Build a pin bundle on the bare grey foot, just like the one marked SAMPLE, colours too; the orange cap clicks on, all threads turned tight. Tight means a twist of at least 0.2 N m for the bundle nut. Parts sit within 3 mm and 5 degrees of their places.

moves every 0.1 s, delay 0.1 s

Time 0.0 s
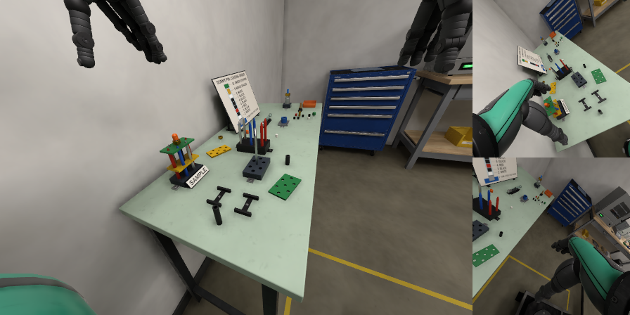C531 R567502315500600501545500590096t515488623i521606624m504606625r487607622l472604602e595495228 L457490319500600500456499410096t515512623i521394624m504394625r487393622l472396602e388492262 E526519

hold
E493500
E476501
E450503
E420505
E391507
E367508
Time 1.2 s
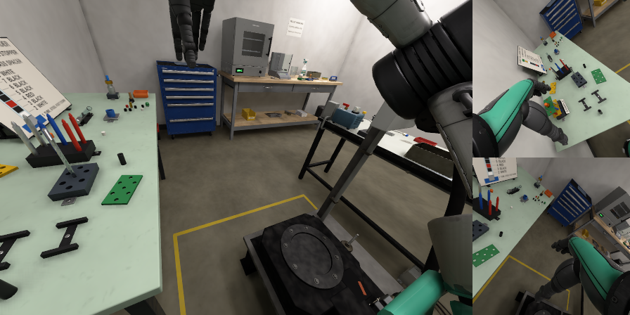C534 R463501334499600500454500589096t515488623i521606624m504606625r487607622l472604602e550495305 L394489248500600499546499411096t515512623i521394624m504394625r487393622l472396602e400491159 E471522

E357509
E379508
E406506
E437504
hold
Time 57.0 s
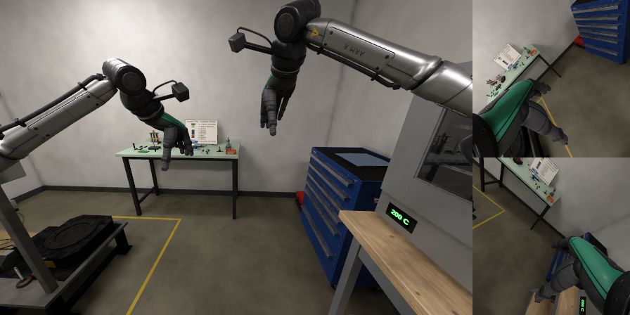C519 R519513353500600500501500600096t515488623i521606624m504606625r487607622l472604602e577507280 L457536350500600500474500403096t515512623i521394624m504394625r487393622l472396602e397531278 E500515

B504500503
B502500502
hold
B502500500
B503500501
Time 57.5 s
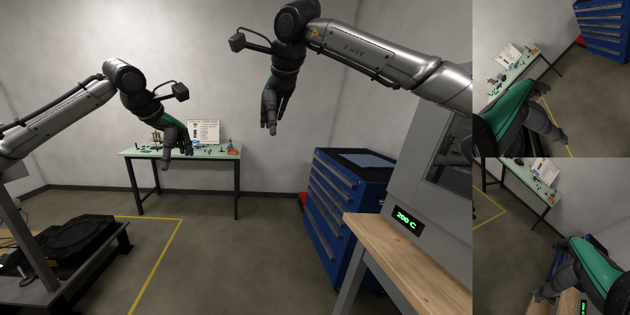C519 R519513353500600500501500600096t515488623i521606624m504606625r487607622l472604602e577507281 L457535350500600500474500403096t515512623i521394624m504394625r487393622l472396602e397531279 E500515

B505500501
B507500502
B509501503
B511501504
B513501504
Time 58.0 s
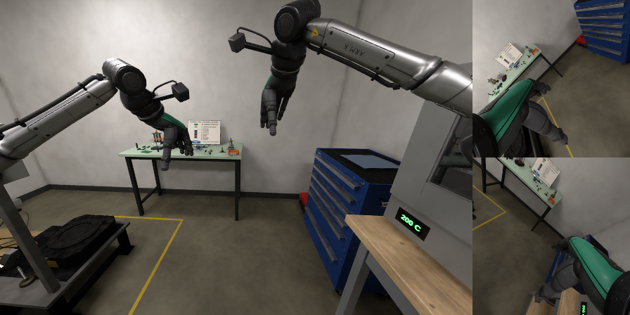C519 R519513353500600500501500600096t515488623i521606624m504606625r487607622l472604602e577507281 L457535350500600500474500403096t515512623i521394624m504394625r487393622l472396602e397531279 E500515

B515501504
B518502505
B520502506
B521502507
B523502507
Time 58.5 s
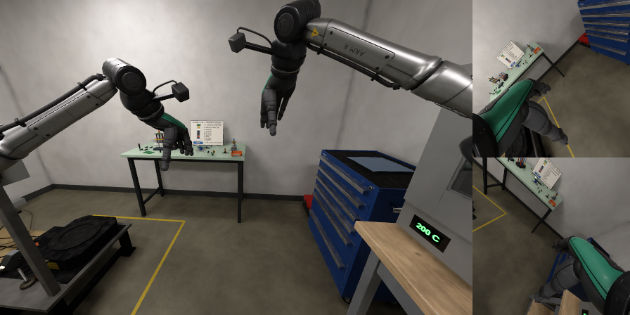C519 R519513353500600500501500600096t515488623i521606624m504606625r487607622l472604602e577507281 L457535350500600500474500403096t515512623i521394624m504394625r487393622l472396602e397531279 E500515

B525502507
B527502508
B528503509
B530503509
B532503509
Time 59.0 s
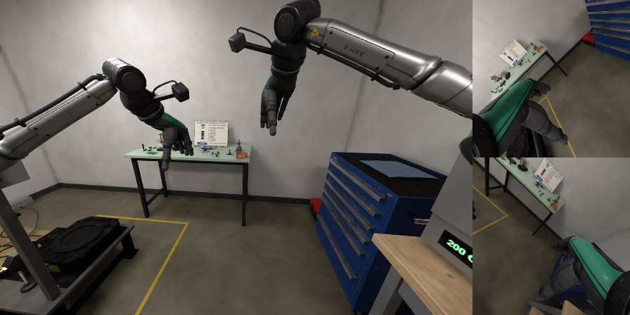C519 R519513353500600500501500600096t515488623i521606624m504606625r487607622l472604602e577507281 L457535350500600500474500403096t515512623i521394624m504394625r487393622l472396602e397531279 E500515

B533503510
B534503511
B536503511
B537504511
B538504511
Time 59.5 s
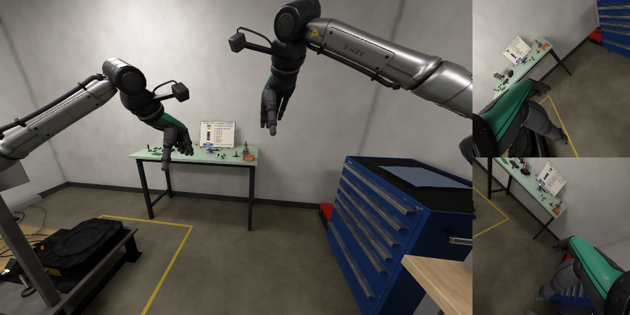C519 R519513353500600500501500600096t515488623i521606624m504606625r487607622l472604602e577507281 L457535350500600500474500403096t515512623i521394624m504394625r487393622l472396602e397531279 E500515

B539504512
B540504512
B540504512
B541504512
B542504513
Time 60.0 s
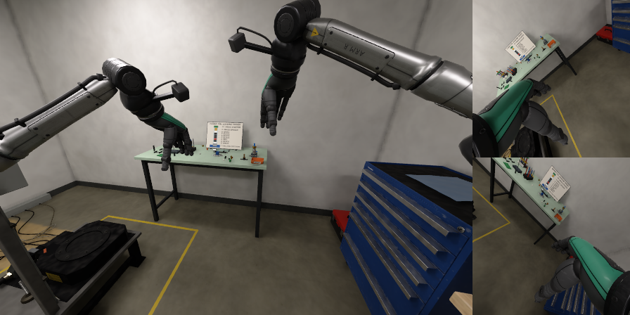C519 R519513353500600500501500600096t515488623i521606624m504606625r487607622l472604602e577507281 L457535350500600500474500403096t515512623i521394624m504394625r487393622l472396602e397531279 E500515

B543504513
B543504513
B543504513
B543504513
B543504513
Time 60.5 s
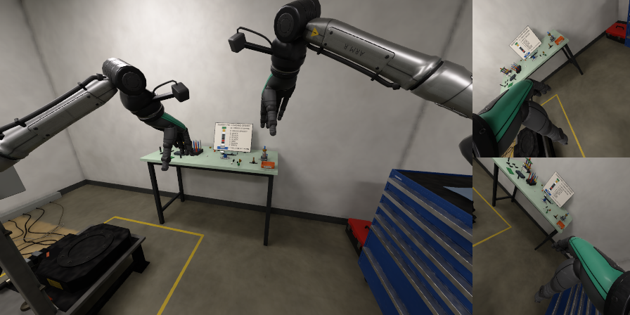C519 R519513353500600500501500600096t515488623i521606624m504606625r487607622l472604602e577507281 L457536350500600500474500403096t515512623i521394624m504394625r487393622l472396602e397531278 E500515

B543504513
B543504513
B543504513
B542504513
B541504513
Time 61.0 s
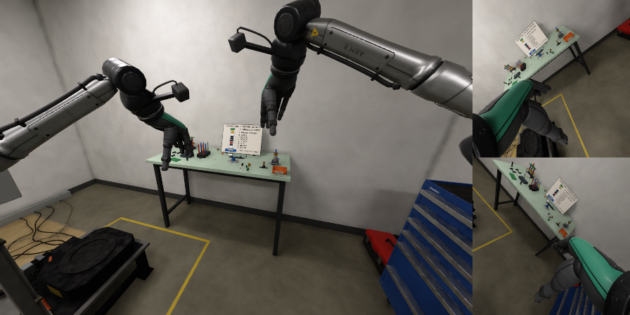C519 R519513353500600500501500600096t515488623i521606624m504606625r487607622l472604602e577507281 L457535350500600500474500403096t515512623i521394624m504394625r487393622l472396602e397531279 E500515

B541504512
B541504512
B540504512
B539504512
B538504512
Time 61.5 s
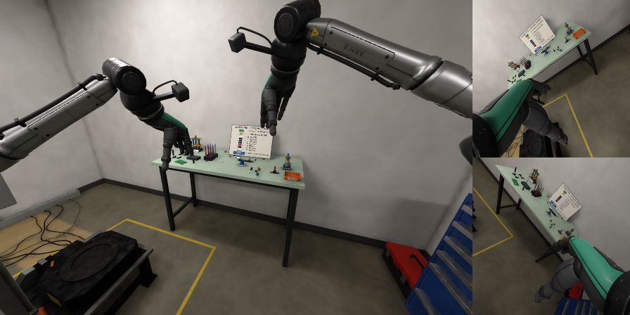C519 R519513353500600500501500600096t515488623i521606624m504606625r487607622l472604602e577507281 L457535350500600500474500403096t515512623i521394624m504394625r487393622l472396602e397531279 E500515

B536503511
B535503510
B534503510
B533503510
B531503510
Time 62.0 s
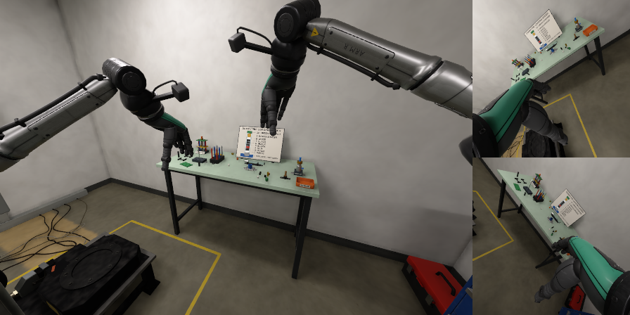C519 R519513353500600500501500600096t515488623i521606624m504606625r487607622l472604602e576507283 L457535350500600500474500403096t515512623i521394624m504394625r487393622l472396602e396531280 E500515

B530503509
B528503509
B527503508
B525502507
B523502507
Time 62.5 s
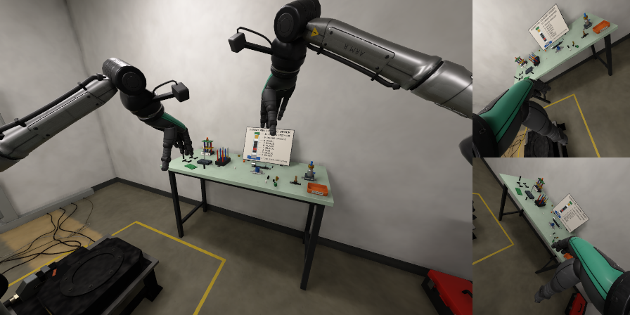C519 R519513353500600500501500600096t515488623i521606624m504606625r487607622l472604602e577507281 L457536350500600500474500403096t515512623i521394624m504394625r487393622l472396602e397531279 E500515

B521502507
B519502506
B517501505
B515501504
B513501504
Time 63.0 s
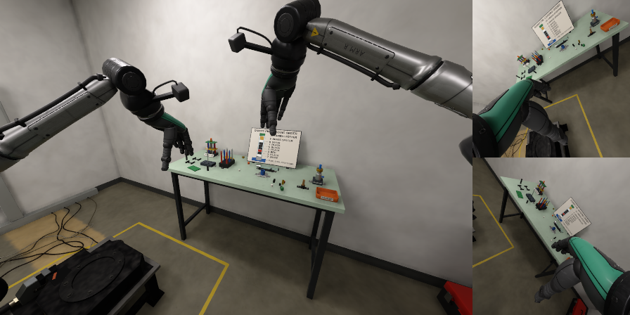C519 R519513353500600500501500600096t515488623i521606624m504606625r487607622l472604602e577507281 L457536350500600500474500403096t515512623i521394624m504394625r487393622l472396602e397531278 E500515

B511501504
B509501503
B507501502
B505501501
hold
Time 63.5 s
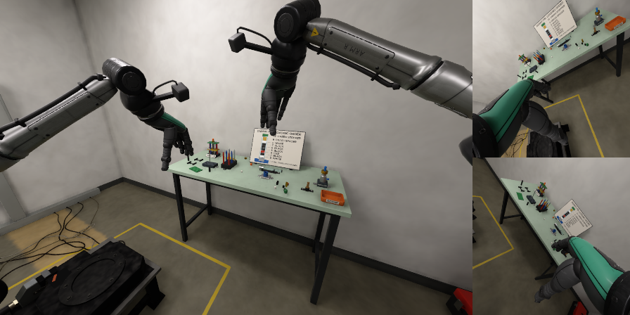C519 R519513353500600500501500600096t515488623i521606624m504606625r487607622l472604602e577507281 L457536350500600500474500403096t515512623i521394624m504394625r487393622l472396602e397531278 E500515

hold
hold
hold
B501500500
B503501499
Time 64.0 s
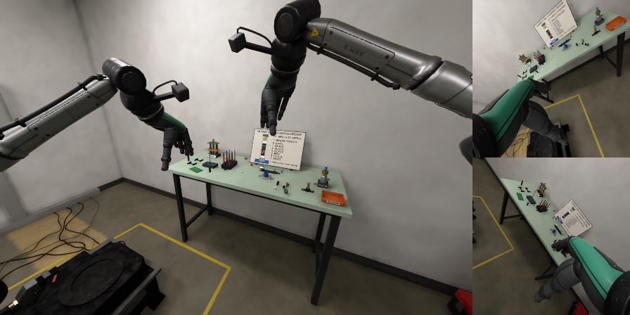C519 R519513353500600500501500600096t515488623i521606624m504606625r487607622l472604602e577507281 L457535350500600500474500403096t515512623i521394624m504394625r487393622l472396602e397531279 E500515

B505501499
B506502498
B508502498
B510503497
B512504497
